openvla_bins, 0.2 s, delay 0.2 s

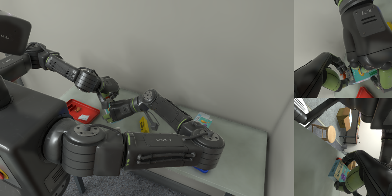R -140 73 986, -40 9 91, -85 32 -41, 51, tips 15 13 124, 24 80 125, 6 80 126, -10 43 56, -22 42 51. L -171 -3 1002, -27 44 86, -79 41 -46, 20, tips 15 -28 124, 23 -64 125, 7 -62 125, -10 -41 61, -21 -40 55. Base. Camera 773, 1 -76 -65

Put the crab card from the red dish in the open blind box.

128 128 128 128 128 128 96 128 128 128 128 128 128 128 128 128 128 128 128 128 128 128 129 131 127 128 128 128 13 128 128 128 128 128 128 128 128 128 128 128 128 128 128 128 128 128 128
